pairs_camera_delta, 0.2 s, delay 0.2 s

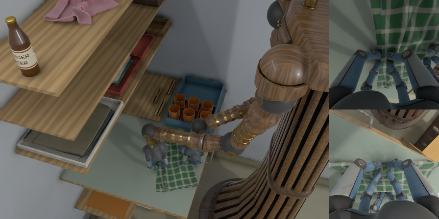R 137 275 1883, -11 67 73, -64 51 -57, 30, tips 0 -25 179, 25 0 179, 0 25 179, -26 0 179. L -31 293 1870, 15 66 74, 63 -64 44, 29, tips 0 23 179, 25 -1 179, 0 -25 179, -24 0 179. Base. Camera 1594, -2 -68 -74

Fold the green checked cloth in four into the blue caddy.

R: position x=-5 y=+2 z=+1 rotation rx=-0.2 ry=-0.3 rz=+0.3 grip=-17 thumb thumb_x=+0 thumb_y=+9 thumb_z=+0 index index_x=-8 index_y=+0 index_z=+0 middle middle_x=+0 middle_y=-9 middle_z=+0 ring ring_x=+7 ring_y=+0 ring_z=+0 | L: position x=+6 y=+1 z=+1 rotation rx=+0.1 ry=+0.3 rz=-0.2 grip=-15 thumb thumb_x=+0 thumb_y=-8 thumb_z=+0 index index_x=-8 index_y=+0 index_z=+0 middle middle_x=-1 middle_y=+8 middle_z=+0 ring ring_x=+8 ring_y=+0 ring_z=+0 | base forward=+0 left=+0 turn_left=+0.0
